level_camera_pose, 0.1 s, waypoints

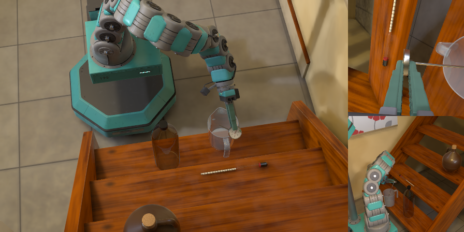R 156 1764 852, 20 58 -79, -22 81 54, 8. Camera 1812, -3 89 45, 100 3 0
R539941463520558421478581554008

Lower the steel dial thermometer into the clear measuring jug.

R539945464519557420479582553005
